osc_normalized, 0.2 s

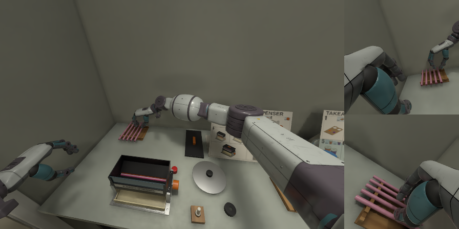R 923 25 80, 12 28 -95, 38 87 30, 18, tips 22 38 153, 30 77 155, 5 77 154. L 598 274 208, 48 -30 -82, -86 1 -51, 46, tips 21 -24 153, 30 -91 155, 6 -91 154. Base. Camera 230 -24 588, 81 -23 -54, -27 -96 0

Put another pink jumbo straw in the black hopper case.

[-0.005, -0.003, -0.003, 0.005, 0.005, 0.004, 0.69, 0.000, 0.000, 0.000, 0.000, 0.000, 0.000, 0.000, 0.000, 0.000, 0.000, 0.000, 0.000, 0.000, 0.000, 0.000, 0.21, 0.000, 0.000, 0.000, 0.000, 0.000, 0.000, 0.000, 0.000, 0.000, 0.000, 0.000, 0.000]
